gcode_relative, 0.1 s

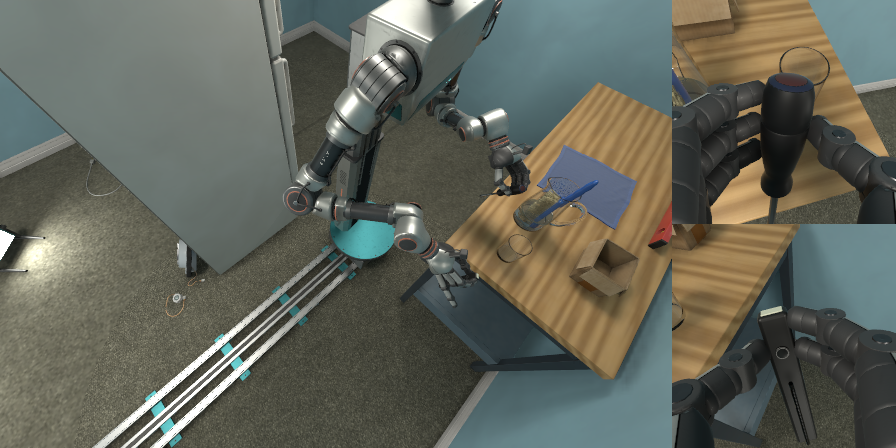R 519 -332 1076, 84 26 -48, 30 -95 0, 14, tips 0 -18 144, 23 11 146, 0 14 146, -23 86 142. L 489 42 1098, 78 -33 -52, -39 -92 1, 26, tips 0 23 145, 23 -20 147, 0 -21 146, -23 -20 146. Base. Camera 375 -788 1855, -29 38 -88, 76 65 3

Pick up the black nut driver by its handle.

T1 G91 G1 X0.0 Y0.0 Z0.0 A0.0 B0.0 C0.0 S0.0
T2 G91 G1 X0.0 Y0.0 Z0.0 A0.0 B0.0 C0.0 S11.9
M100 (base) -0.2 7.9 -1.0
